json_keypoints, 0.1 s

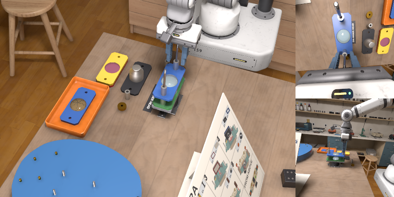R 456 -51 136, 1 0 -100, -4 -100 -1, 32. Camera 1325 142 1011, -61 -19 -76, -32 95 2
{"arm": {"points": [454.9, -51.4, 256.1, 456.9, -25.0, 136.2, 454.6, -76.6, 136.0]}}

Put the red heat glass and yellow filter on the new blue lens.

{"arm": {"points": [455.0, -51.6, 291.8, 457.1, -25.2, 172.0, 454.7, -76.8, 171.7]}}
